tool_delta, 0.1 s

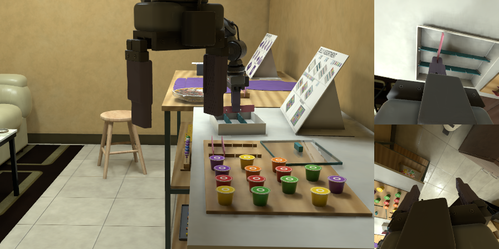R -8 111 520, 0 100 0, -80 0 -60, 94. L 179 330 1589, 5 100 1, 9 0 -100, 1. Base. Camera 389, 0 24 97, 100 -1 0

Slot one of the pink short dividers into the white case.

R500500500 L499500504500497500499 B500500500
